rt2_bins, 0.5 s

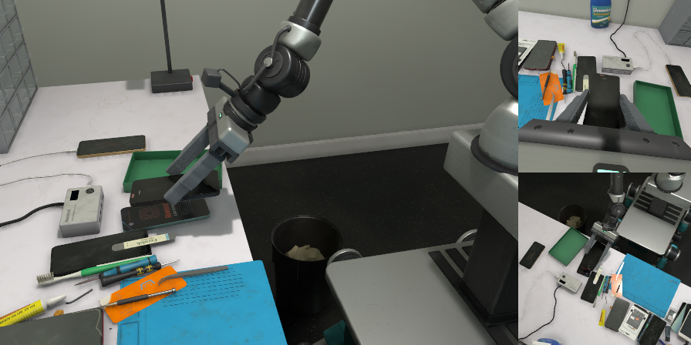R 575 -162 89, 70 -6 -72, -8 -100 0, 74. Camera 571 559 555, -17 -83 -54, -98 21 0

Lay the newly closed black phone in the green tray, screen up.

0 126 30 114 128 116 119 119
